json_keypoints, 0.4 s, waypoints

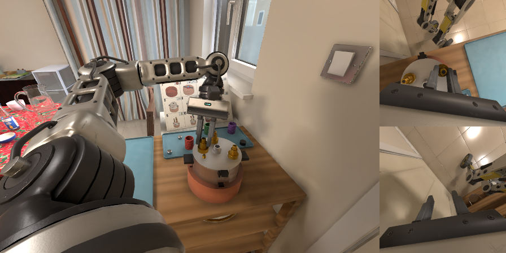R 211 -431 194, 0 0 -100, -66 75 0, 44. L 324 334 215, -33 -25 -91, -60 80 0, 20. Base. Head 55 33. Camera 91 73 487, 48 69 -54, 82 -57 0
{"right": {"points": [211.0, -431.6, 314.4, 231.7, -455.6, 194.3, 189.3, -407.3, 194.5]}, "left": {"points": [363.4, 363.4, 324.3, 311.8, 350.0, 214.9, 335.8, 317.8, 214.9]}, "base": [0.0, 0.0, 0.000], "head": [0.959, 0.568]}

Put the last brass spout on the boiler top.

{"right": {"points": [211.2, -431.4, 314.4, 231.9, -455.4, 194.3, 189.5, -407.1, 194.6]}, "left": {"points": [361.5, 361.0, 305.4, 316.1, 338.4, 196.2, 328.4, 322.4, 196.3]}}
